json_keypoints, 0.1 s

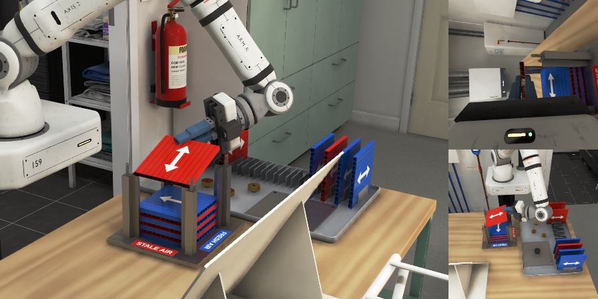R 495 25 177, -47 -84 -28, -2 32 -95, 8. Base. Camera 1181 -1059 643, -45 82 -35, 87 49 3
{"arm": {"points": [551.6, 126.0, 209.9, 495.4, 20.9, 190.1, 495.0, 30.0, 163.2]}, "base": [0.0, 0.0, 0.000]}

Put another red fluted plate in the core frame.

{"arm": {"points": [550.9, 125.5, 176.8, 494.8, 20.8, 155.5, 494.4, 29.0, 131.3]}, "base": [-0.1, 0.0, 0.000]}
